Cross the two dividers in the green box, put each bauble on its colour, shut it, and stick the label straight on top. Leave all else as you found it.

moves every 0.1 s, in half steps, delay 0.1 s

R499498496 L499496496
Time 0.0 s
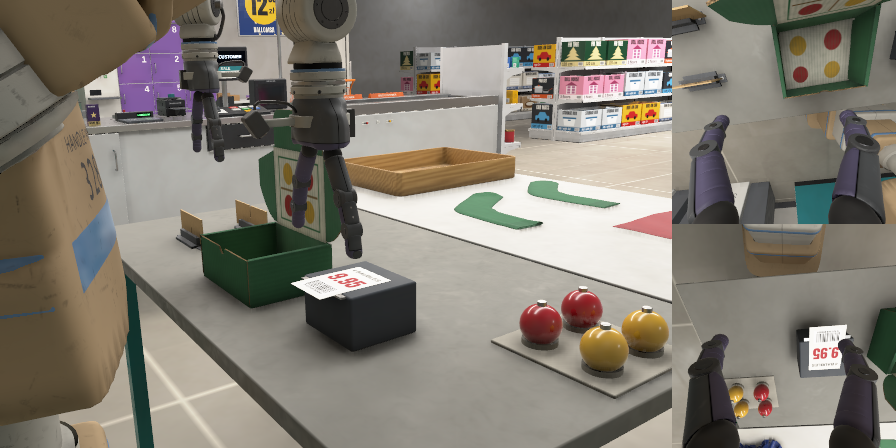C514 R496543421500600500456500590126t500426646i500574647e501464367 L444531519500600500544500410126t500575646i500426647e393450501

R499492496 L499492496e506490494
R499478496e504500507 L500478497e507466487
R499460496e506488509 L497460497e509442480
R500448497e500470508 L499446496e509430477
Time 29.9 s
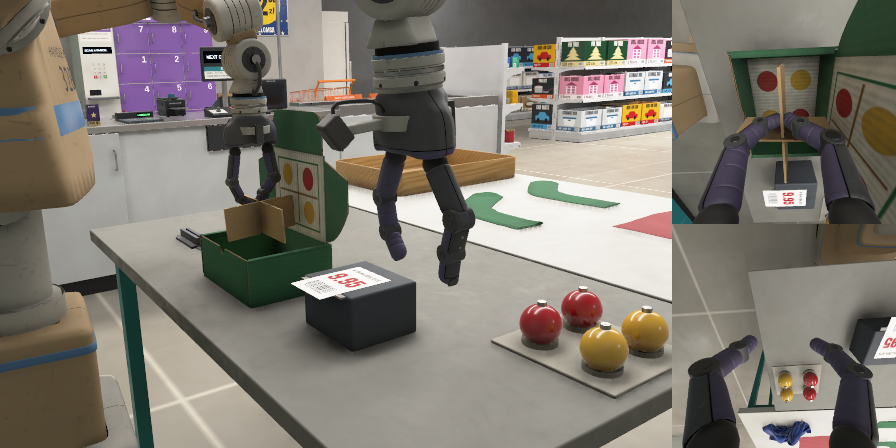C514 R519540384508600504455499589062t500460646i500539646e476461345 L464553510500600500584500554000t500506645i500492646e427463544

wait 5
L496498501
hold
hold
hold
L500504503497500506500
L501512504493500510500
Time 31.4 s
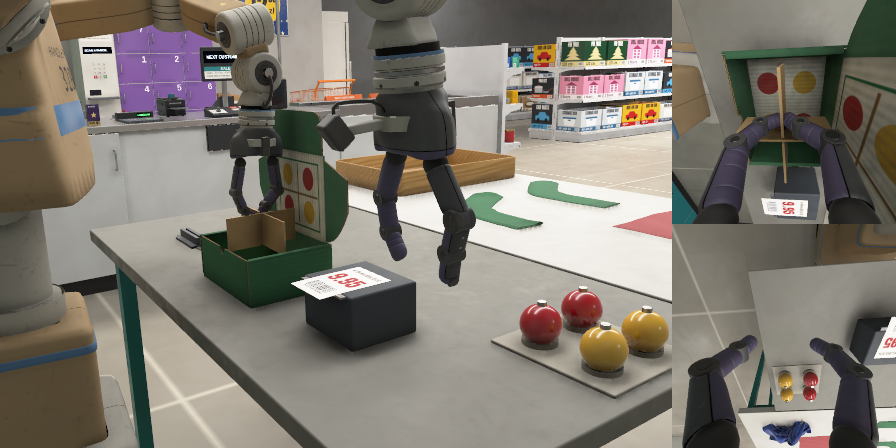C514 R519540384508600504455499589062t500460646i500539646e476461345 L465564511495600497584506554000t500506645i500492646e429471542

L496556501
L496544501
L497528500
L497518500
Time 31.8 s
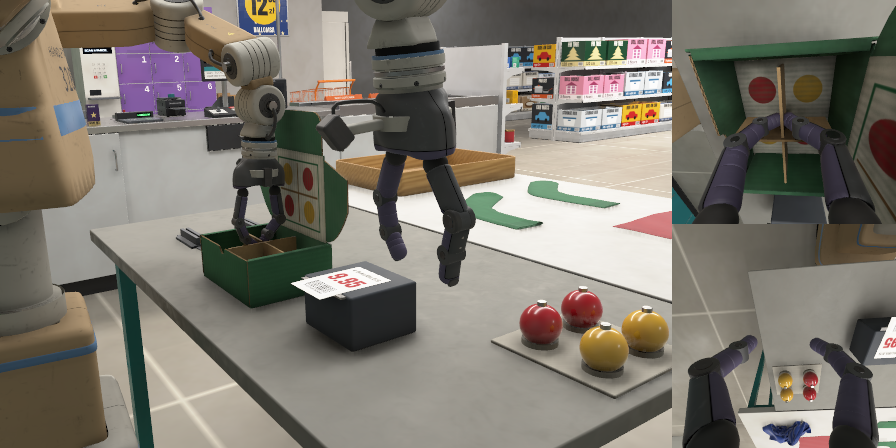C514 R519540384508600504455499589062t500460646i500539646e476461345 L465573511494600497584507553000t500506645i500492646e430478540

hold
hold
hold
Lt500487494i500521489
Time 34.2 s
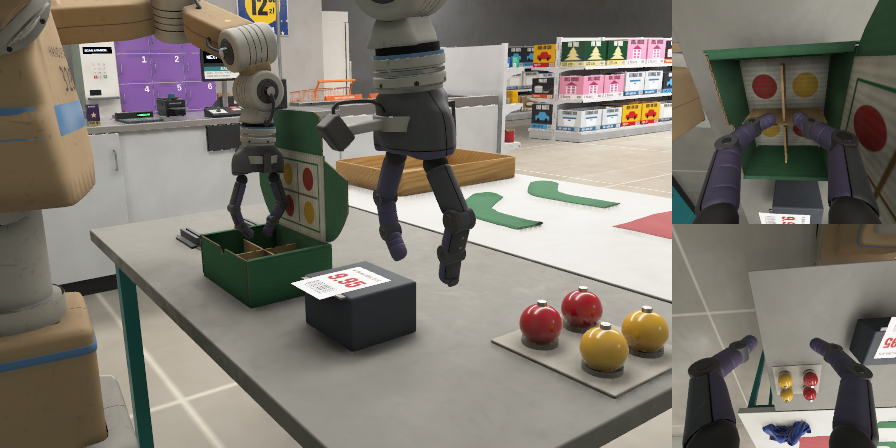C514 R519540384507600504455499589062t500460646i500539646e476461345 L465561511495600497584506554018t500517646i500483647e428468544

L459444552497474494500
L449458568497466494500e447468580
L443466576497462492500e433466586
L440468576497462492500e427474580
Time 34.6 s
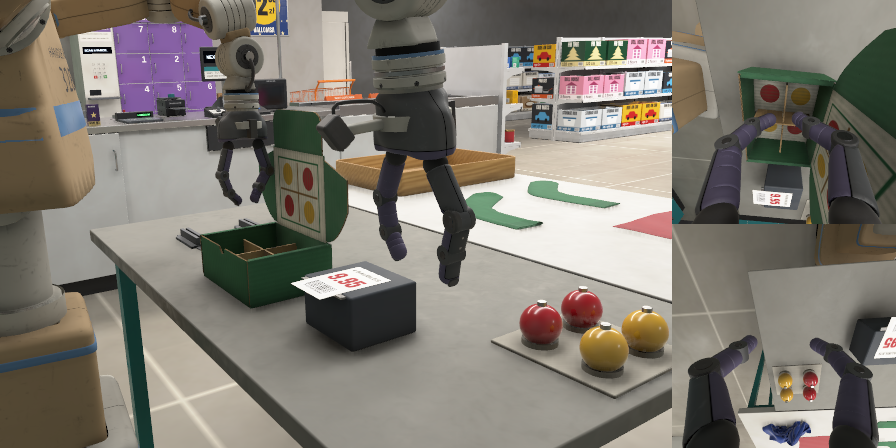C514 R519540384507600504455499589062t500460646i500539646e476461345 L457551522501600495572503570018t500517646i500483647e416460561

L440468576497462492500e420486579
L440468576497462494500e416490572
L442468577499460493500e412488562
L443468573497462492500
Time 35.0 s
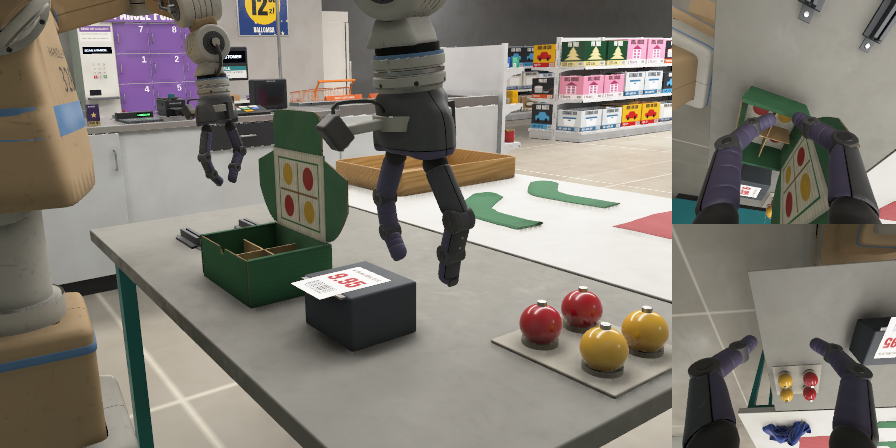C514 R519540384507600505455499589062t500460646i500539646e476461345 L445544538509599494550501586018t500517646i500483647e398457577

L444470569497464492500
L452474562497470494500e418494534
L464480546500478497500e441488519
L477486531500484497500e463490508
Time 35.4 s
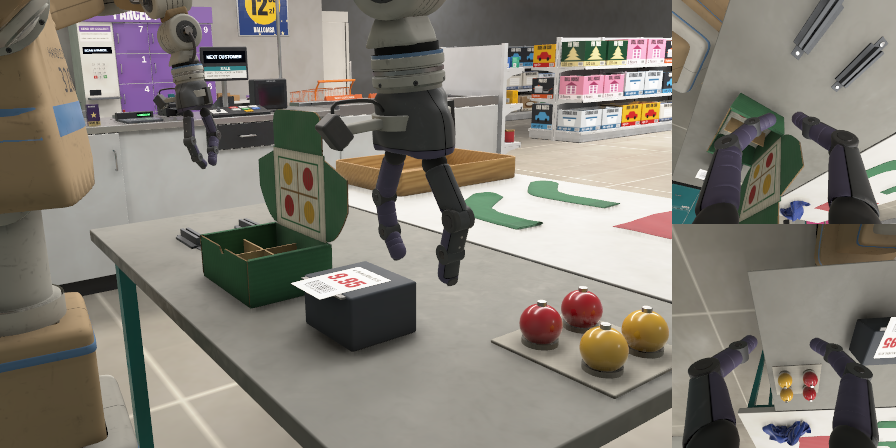C514 R519540384507600504455499589062t500460646i500539646e476461345 L435539552516599495528500596018t500517646i500483647e380456584

L487494513
hold
hold
hold
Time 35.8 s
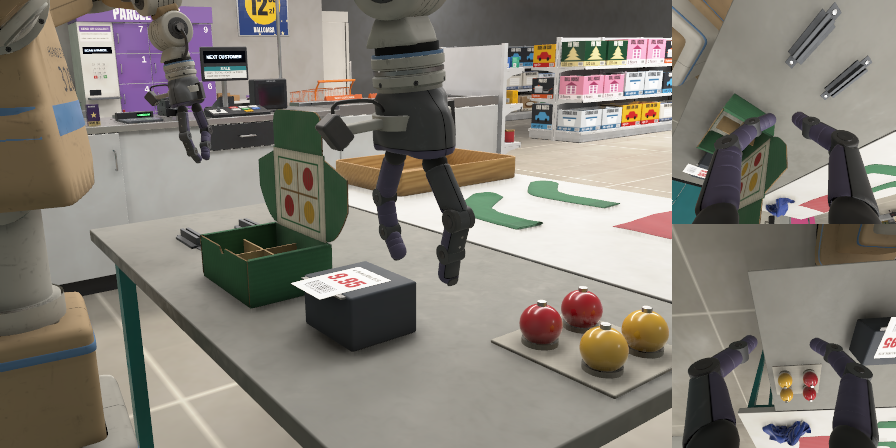C514 R519540384508600504455499589062t500460646i500539646e476461345 L433538554517598496523500597018t500517646i500483647e378455585

hold
B500500501
B499501510
B498501527
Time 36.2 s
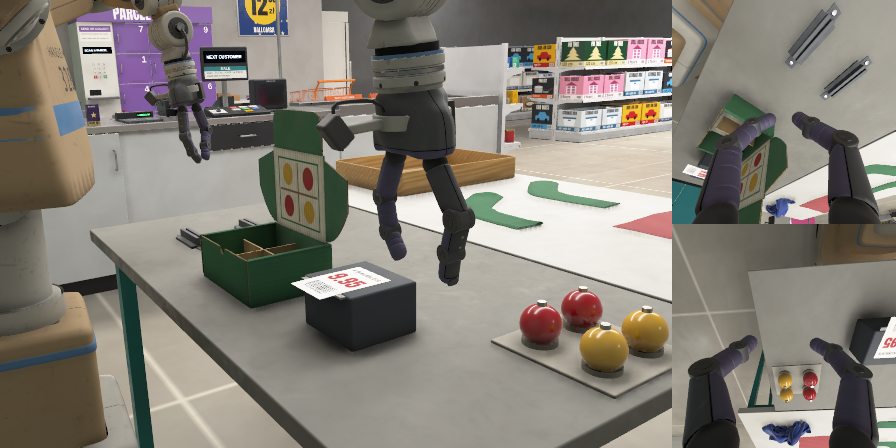C514 R519540385507600505454499589062t500460646i500539646e477461346 L432538555517598497522500597018t500517646i500483647e377455585

B496502545
B495502558
B494503564
B495503562
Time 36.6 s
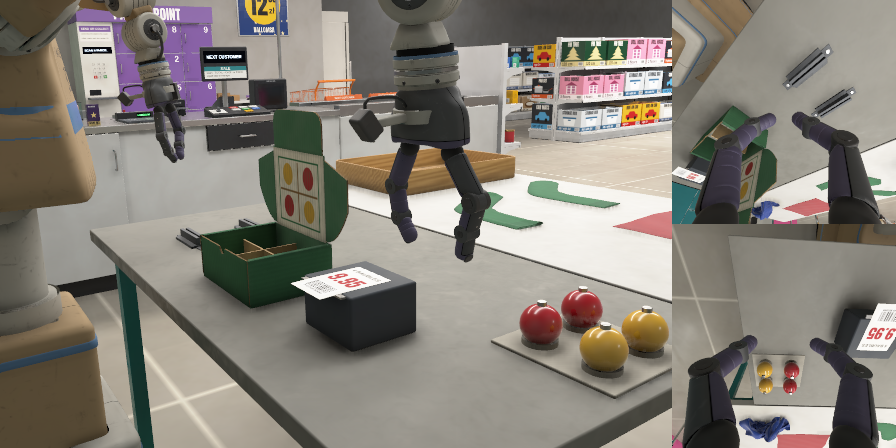C514 R527540409507600506439499580062t500460646i500539646e490461360 L411538561518598500505500600018t500517646i500483647e355455582

B495502554
B497501537
B498501518
hold
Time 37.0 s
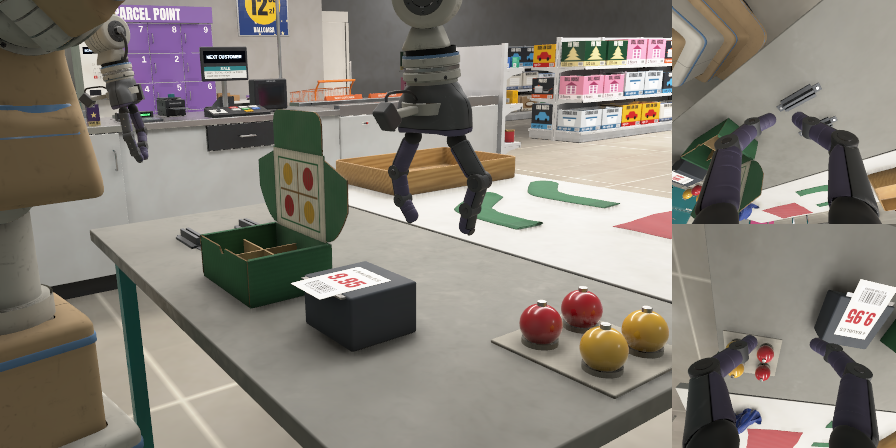C514 R529540422506600506433500574062t500460646i500539646e498461373 L400538563518598501496500600018t500517646i500483647e338455577

hold
hold
hold
R511506503503500497500
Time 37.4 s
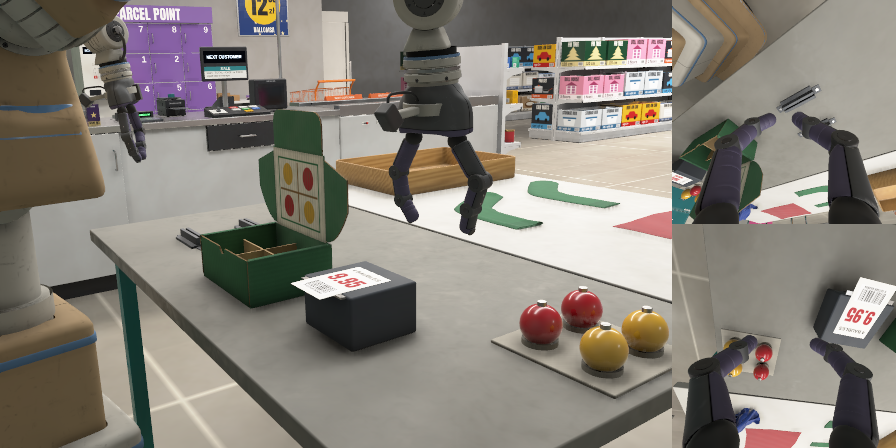C514 R529540422506600506433499574062t500460646i500539646e498461373 L400538563517598501496500600018t500517646i500483647e338455577

R530518510504502493500
R555536519509504489500
R573550526513504485500e517534520
R583558527514504483500e520550523
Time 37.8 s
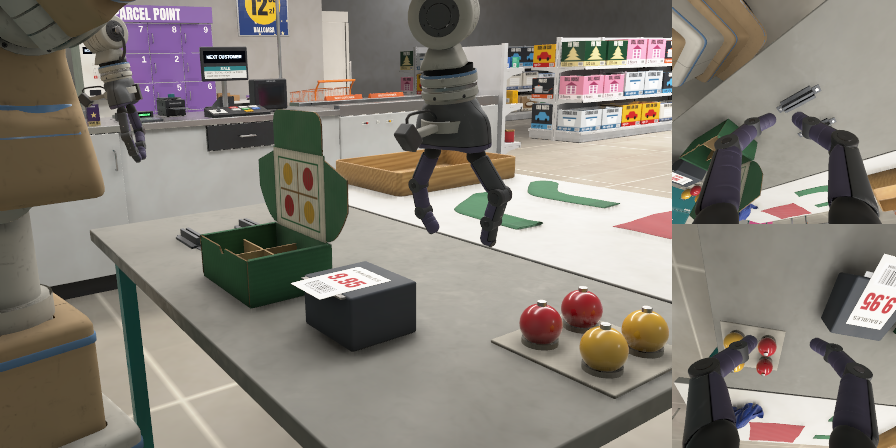C514 R539548426513599512434500575062t500460646i500539646e500464376 L400538563517598501496500600018t500517646i500483647e339455577

R586558527514504480500e518546527
R583556527514504480500e517538531
R572548524514504483500
R554534520511504486500
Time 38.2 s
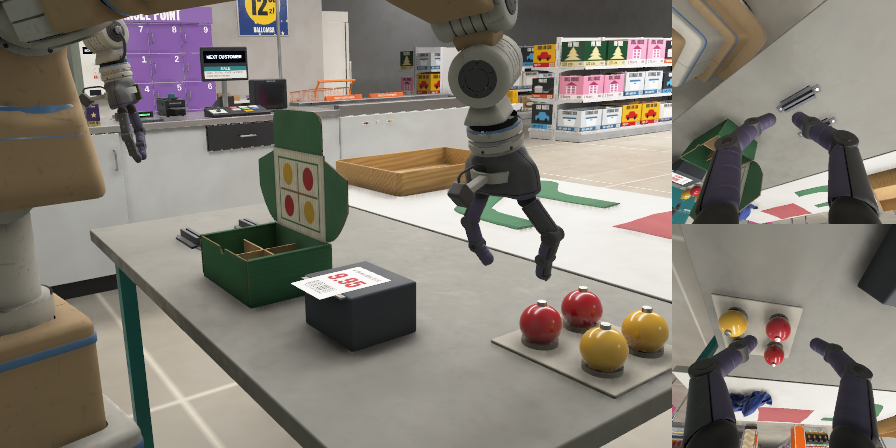C514 R557560431524595520436500577062t500460646i500539646e504473382 L400538563518598501496500600018t500517646i500483647e338455577

R532520513507502490500
R516506507
hold
hold
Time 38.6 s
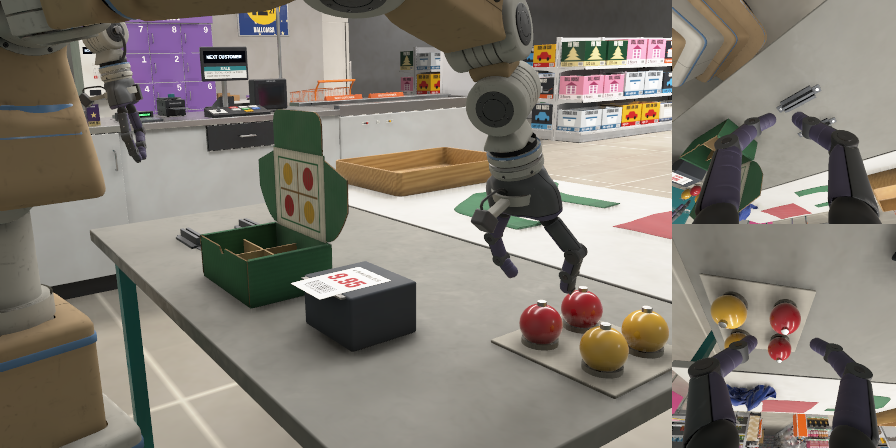C514 R562563433527594522437500578062t500460646i500539646e504475384 L400538563517598501496500600018t500517646i500483647e338455577

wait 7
R496496501
hold
R497496500
hold
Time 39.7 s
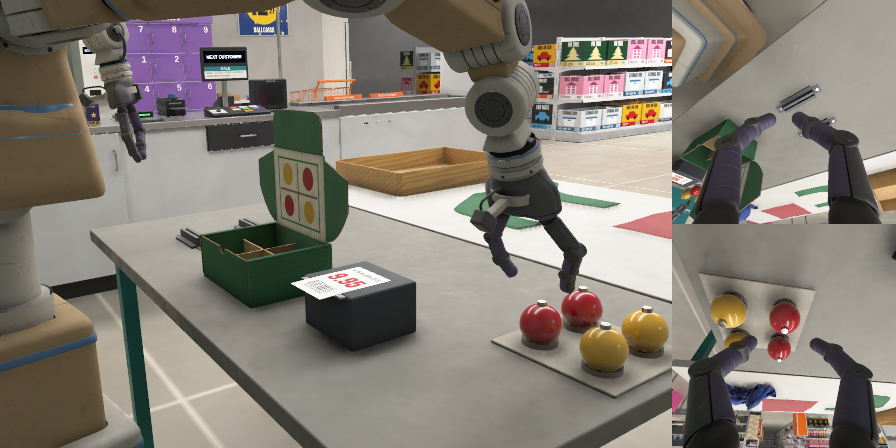C514 R562563433528593523437500578062t500460646i500539646e504475383 L400538563517598501496500600018t500517646i500483647e339455577

R497500500
R496514501
R497530503
R500544506
R504546507
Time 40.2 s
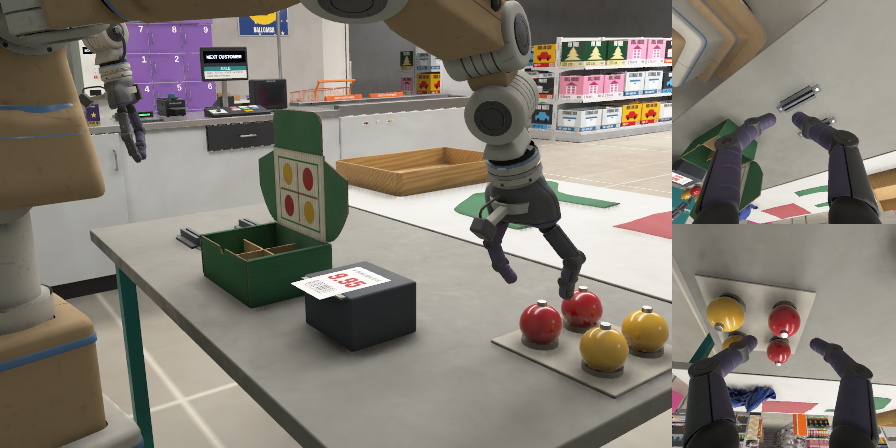C514 R562567434528593522437500578062t500460646i500539646e505478386 L400538563517598501496500600018t500517646i500483647e339455577

R506538509
R504528507
R503512503
R500502500
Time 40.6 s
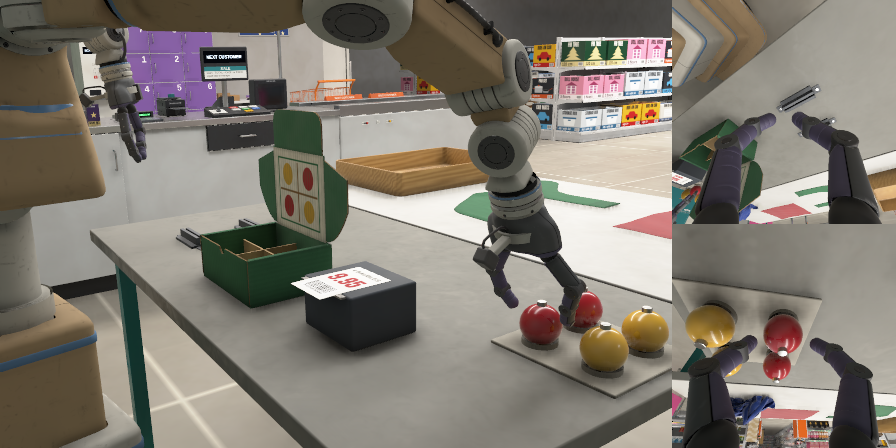C514 R563575435527594522437500578062t500460646i500539646e506481390 L400538563517598501496500600018t500517646i500483647e338455577

hold
hold
Rt500505500i500495500
hold
Rt500505500i500495500
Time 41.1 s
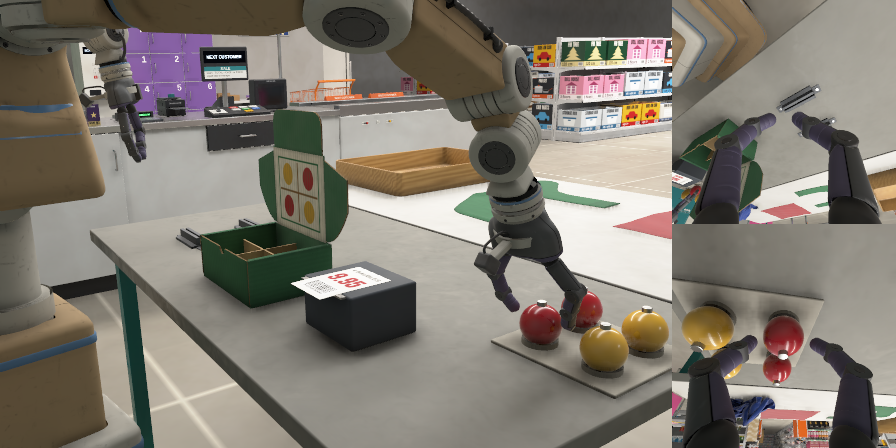C514 R563576435528593523437500578058t500462646i500537646e506481390 L400538563517598501496500600018t500517646i500483647e338455577

Rt500505500i500495500
Rt500505500i500495500
Rt500505500i500495500
Rt500505500i500495500
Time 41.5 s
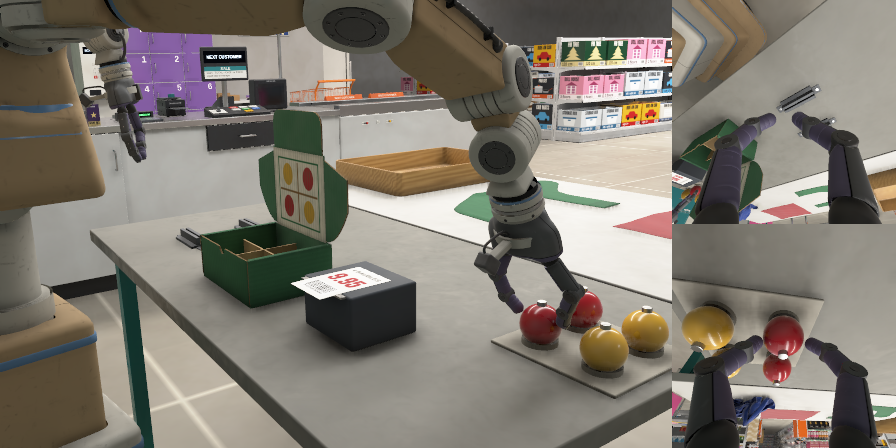C514 R563576435528593523437500578046t500469646i500531647e506481390 L400538563517598501496500600018t500517646i500483647e338455577

Rt500505500i500495500
Rt500502500i500495500
Rt500502499i500496499
Rt500506498i500491497
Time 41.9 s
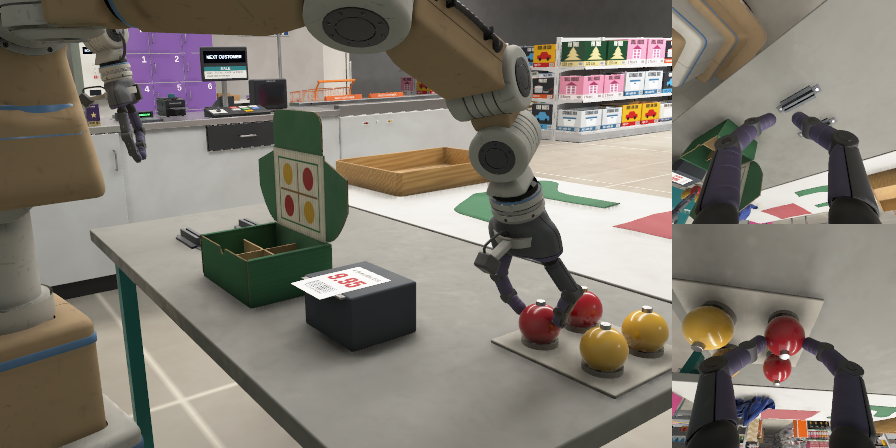C514 R563575435528593523437500578041t500471646i500529647e506481390 L400538563517598501496500600018t500517646i500483647e338455577

Rt500507498i500490497
Rt500508499
hold
hold
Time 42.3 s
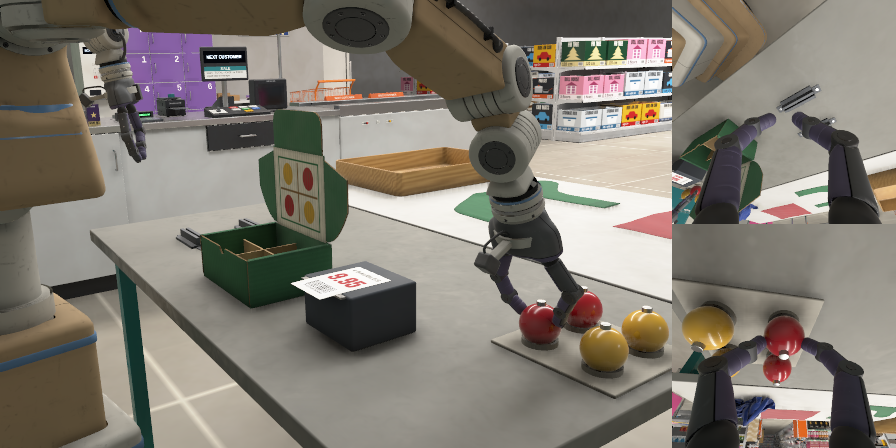C514 R563576435528593523437500578039t500472646i500527646e506481390 L400538563517598501496500600018t500517646i500483647e338455577

Rt500507498
hold
R497494500
R497480500
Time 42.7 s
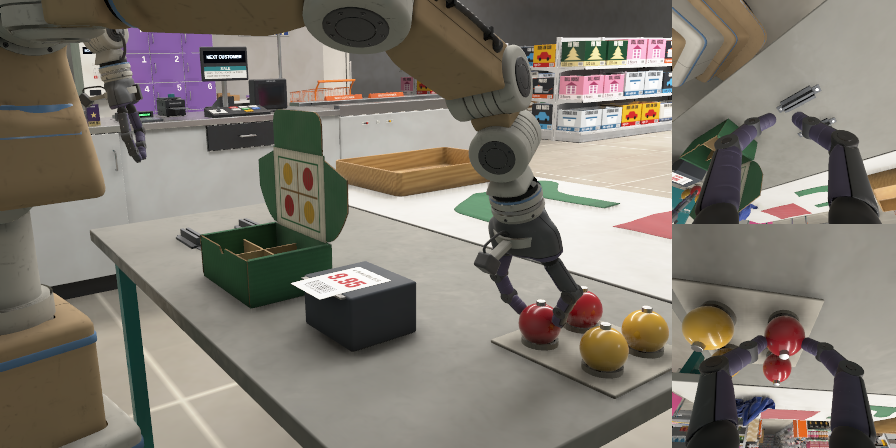C514 R563575435528593522437500578039t500472646i500528646e506481390 L400538563517598501496500600018t500517646i500483647e338455577

R496460501
R490440501
R479428504499498501500
R452438514493490504500e497462492
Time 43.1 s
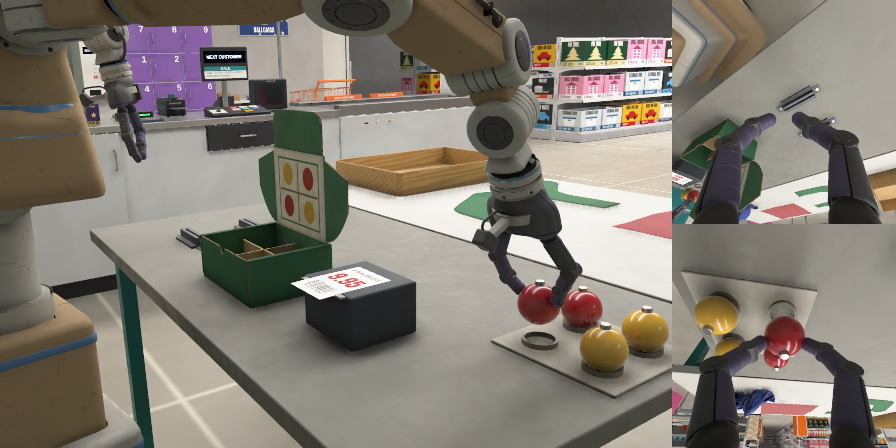C514 R562565436528593523437500577039t500472646i500528646e505476386 L400538563517598501496500600018t500517646i500483647e338455577

R424456525489482508500e499464504
R404470533487478510500
R397480535486476511500
R395478536484476513500
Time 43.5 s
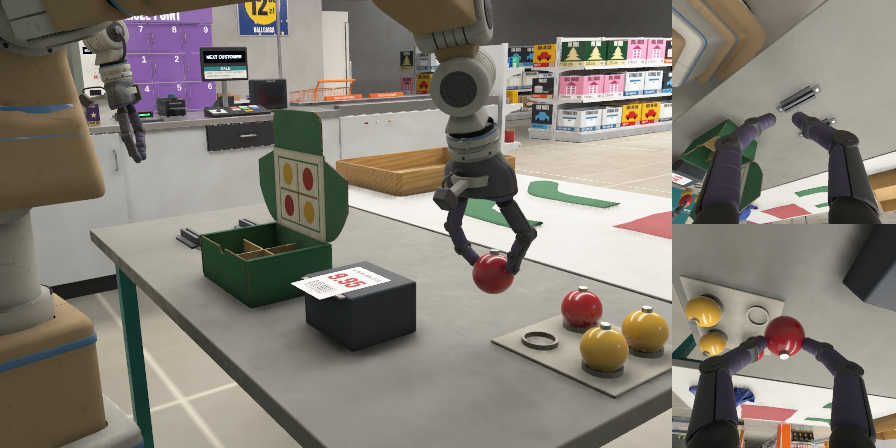C514 R544559442520596518426502568039t500472646i500528646e504470385 L400538563517598501496500600018t500517646i500483647e338455577

R390480536484476513500
R390480536484476513500
R390480536484476513500
R394482538484476513500e505474562
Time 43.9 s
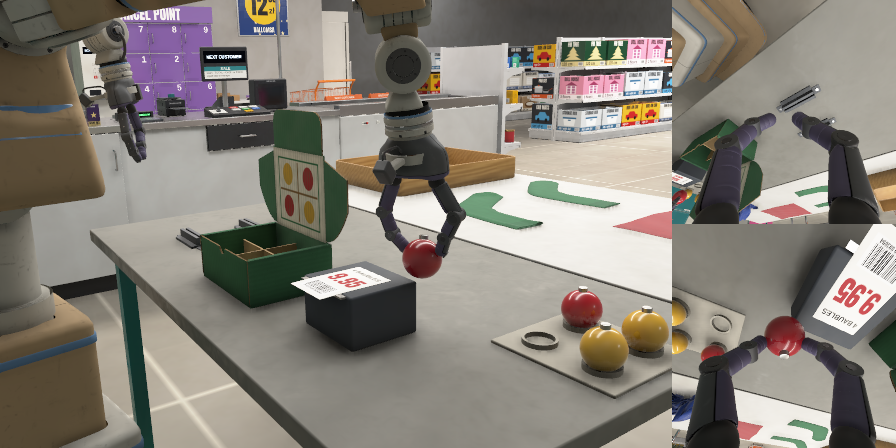C514 R522555449510599510416503554039t500472646i500528646e505466393 L400538563517598501496500600018t500517646i500483647e339455577

R395484539487476513500e501472572
R399486546489478511500e498476581
R404488553489480508500e497486588
R409492562494488503500e492492592
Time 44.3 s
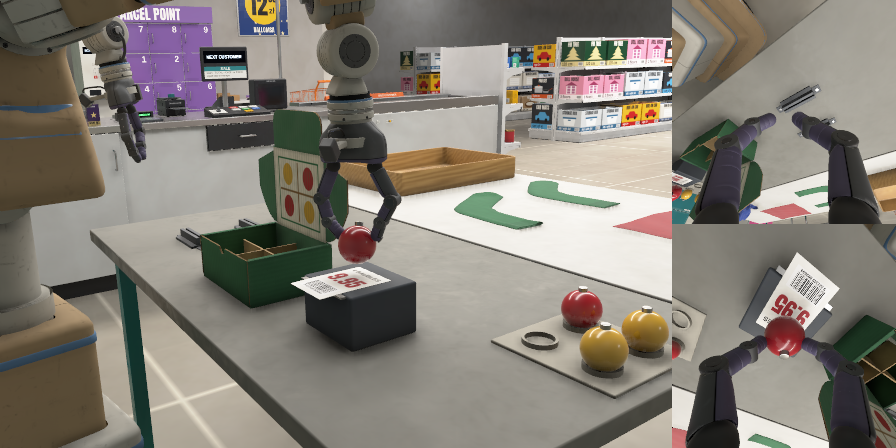C514 R502552458503600502408502540039t500472646i500528646e505461408 L400538563517598501496500600018t500517646i500483647e339455577

R416494569501496496500
R420496579509500492500
R426500584509500492500e468488602
R439502592507500490500e457480604
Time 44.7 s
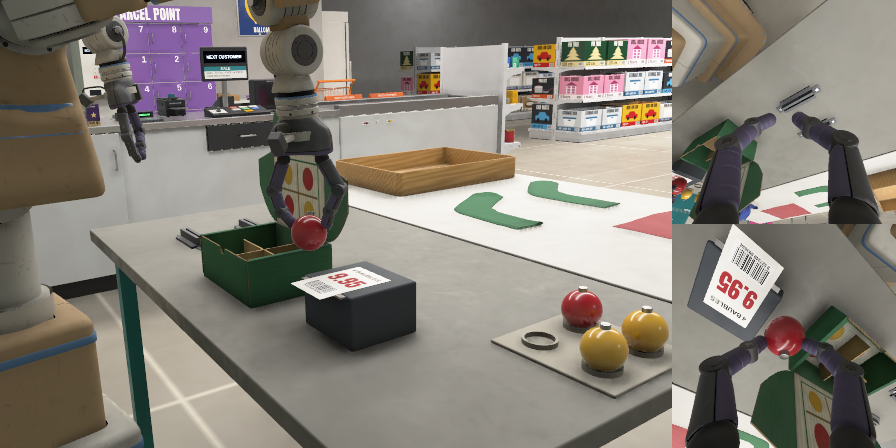C514 R486552474507600505408505538039t500472646i500528646e501460427 L400538563517598501496500600018t500517646i500483647e339455577

R453502595507500490500e450488600
R467502592507500490500
R481502583509500492500
R491500562
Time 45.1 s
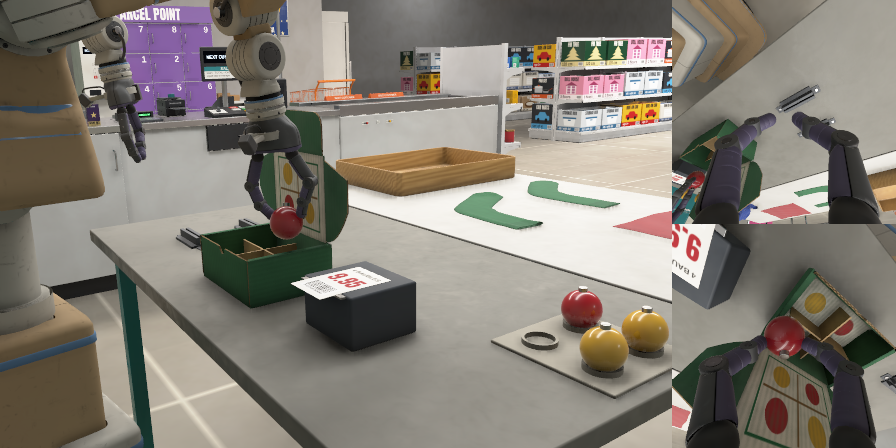C514 R479553493515599508408510539039t500472646i500528646e491459446 L400538563518598501496500600018t500517646i500483647e338455577

R496500538504500496500
R497498514
R499498501
hold
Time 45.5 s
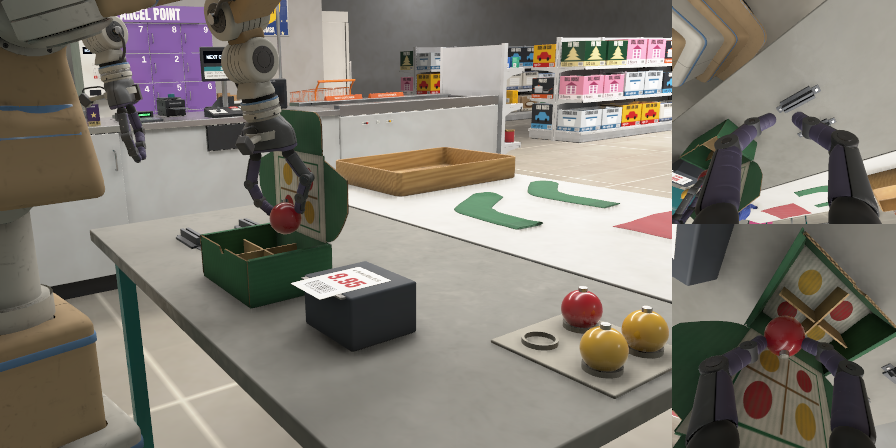C514 R478553499516598510409511539039t500472646i500528646e488460450 L400538563518598501496500600018t500517646i500483647e339455577

R500498497
hold
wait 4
R501498493
hold
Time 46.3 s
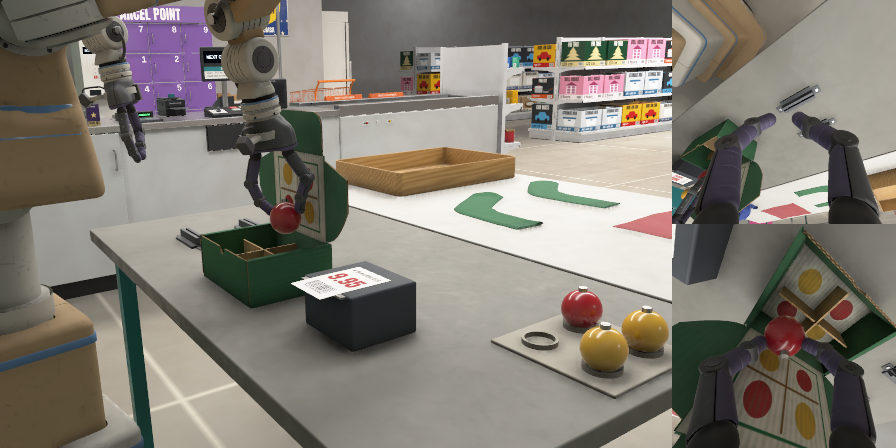C514 R478553499516598510409511539039t500472646i500528646e488460450 L400538563518598501496500600018t500517646i500483647e338455577

hold
hold
R508508503
R517520509
R521538510
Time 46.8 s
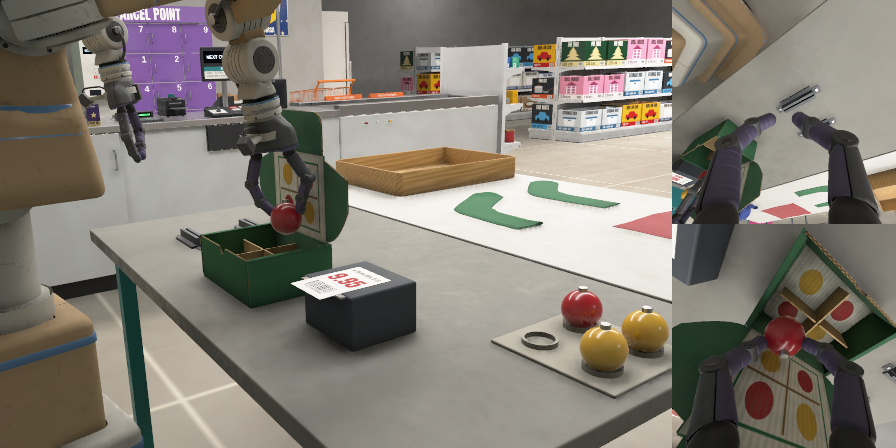C514 R479555499516598510409511539039t500472646i500528646e489461450 L400538563518598501496500600018t500517646i500483647e338455577

R518550510
R511564506
R504566501
R500560497
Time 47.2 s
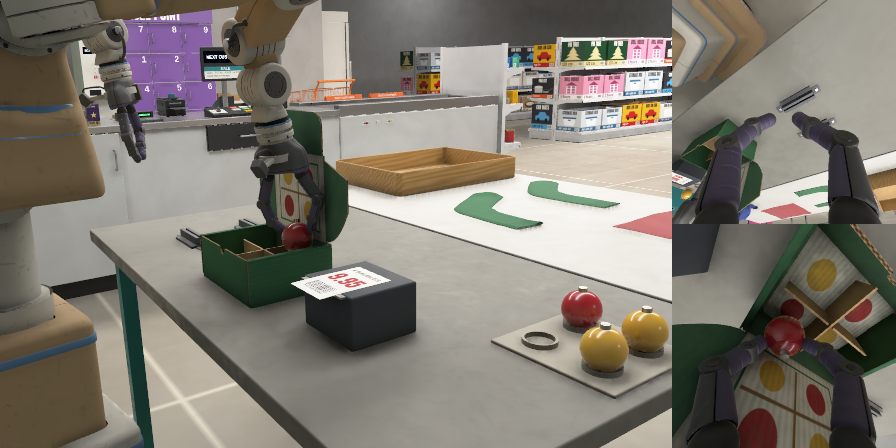C514 R482566502516598510409511539039t500472646i500528646e489470453 L400538563518598501496500600018t500517646i500483647e338455577

R500544497
R500530497
R499518496
R499508496
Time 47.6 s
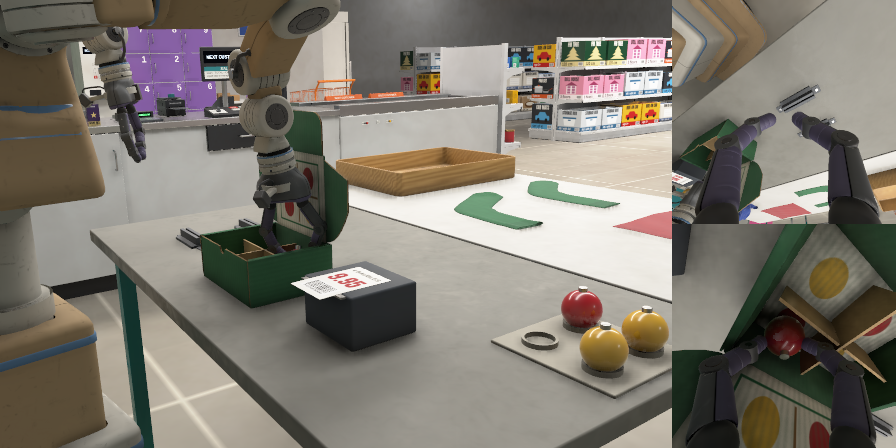C514 R483575502516598510409511539039t500472646i500528646e488476454 L400538563518598501496500600018t500517646i500483647e338455577

hold
R500500497
hold
Rt500505499i500493499
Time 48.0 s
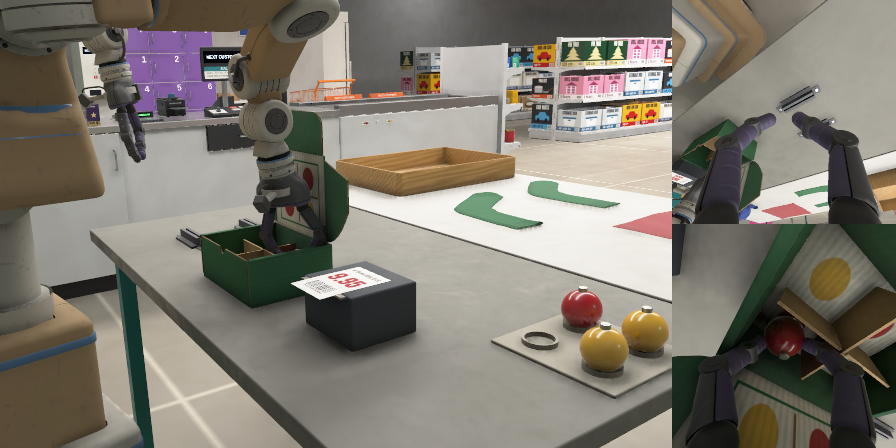C514 R483576502516598510409511539039t500472646i500528646e488476454 L400538563518598501496500600018t500517646i500483647e338455577

Rt500502500i500498500
Rt500499500i500501500
Rt500497500i500503500
Rt500498500i500502500
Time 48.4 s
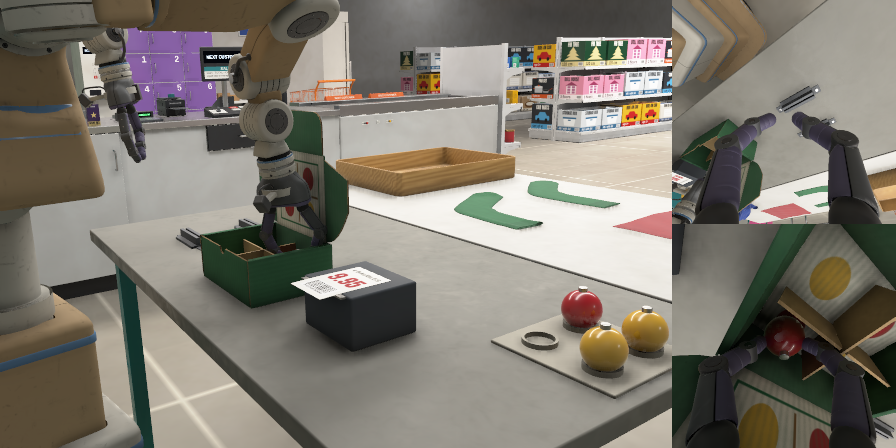C514 R483576502516598510409511539041t500471646i500529646e488476454 L400538563518598501496500600018t500517646i500483647e339455577

hold
hold
hold
R500480497e500484500
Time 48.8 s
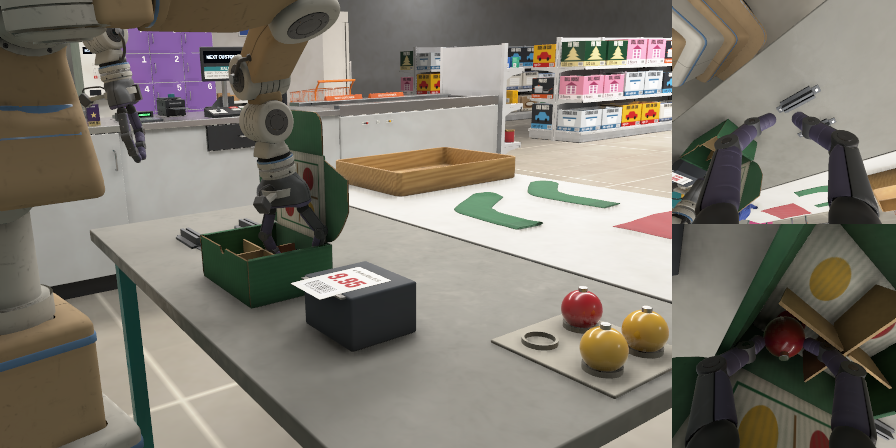C514 R483576502516598510409511539044t500469646i500530646e488476454 L400538563518598501496500600018t500517646i500483647e338455577

R500458497e499466499
R499430496t500499500
R499414490
R502420470499500501500
